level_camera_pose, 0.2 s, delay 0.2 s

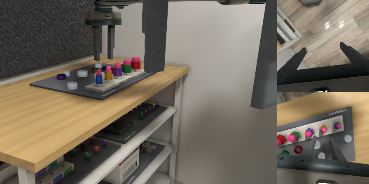R -122 229 1154, 0 100 -1, -76 0 -65, 49. L 64 74 298, 0 100 0, 62 0 -79, 128. Base. Camera 341, 1 30 95, 100 -3 0
R469557538500600499424500435049 L516518325500600500562500421128 B500500500

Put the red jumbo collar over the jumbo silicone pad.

R474562570499600500411499454061 L516519325
